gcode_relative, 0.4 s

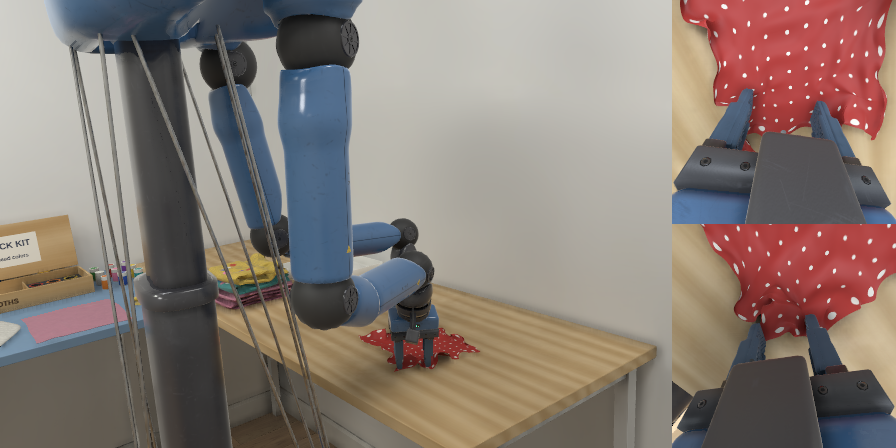R 342 -4 817, 12 27 -96, 91 -40 0, 48. L 439 149 816, -6 -19 -98, -95 32 0, 68. Base. Camera -304 -1041 1368, 42 88 -20, 89 -44 -7

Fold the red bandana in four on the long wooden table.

T1 G91 G1 X1.4 Y-2.9 Z-0.5 A0.1 B-0.1 C8.8 S48.2
T2 G91 G1 X-0.8 Y0.6 Z-0.1 A-0.1 B0.3 C-1.0 S68.2
